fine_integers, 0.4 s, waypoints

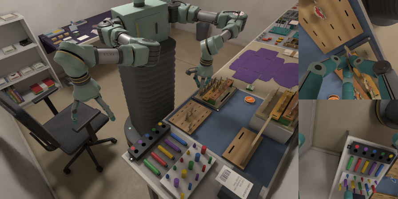R 429 -456 307, 0 0 -100, 0 100 0, 142, tips 0 -82 147, 71 41 147, -71 41 147. L 440 106 155, -5 -2 -100, -97 -23 5, 0, tips 0 9 147, 5 -5 146, -6 -4 146. Base. Camera 947 -486 781, -65 34 -68, 53 84 -9
42894,-45560,30725,-3,-31395,-26,14210,0,-8185,14667,7073,4082,14673,-7073,4082,14673,44023,10630,15457,24268,-19291,-420,0,0,903,14664,515,-464,14613,-578,-432,14631,0,0,0

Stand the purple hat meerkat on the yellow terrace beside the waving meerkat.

42872,-45479,30771,-6,-31405,-5,14210,0,-8180,14669,7068,4079,14675,-7068,4079,14675,43377,20307,13291,24278,-19299,-504,716,0,-779,13693,-1217,686,13264,1113,664,13340,10,-14,-1
